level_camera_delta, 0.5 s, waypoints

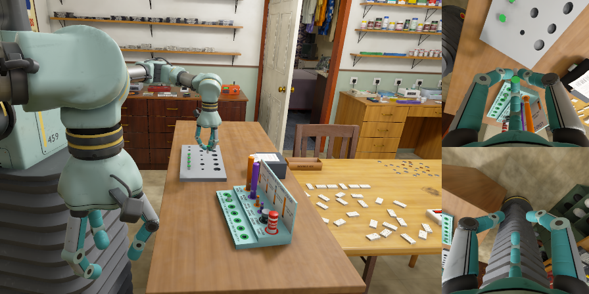R -136 290 323, 1 100 0, -99 1 -16, 43, tips 0 -29 147, 26 15 147, -25 15 146. L -29 445 1098, 0 100 0, 37 0 93, 9, tips 0 13 146, 11 -6 145, -11 -6 145. Base. Camera 592, 2 37 93, 100 -4 0

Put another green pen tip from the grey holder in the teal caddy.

R500500499500500500501t500500500i500500500m500500500 L579501316499517500491t500496497i494503497m506503497 B500500500
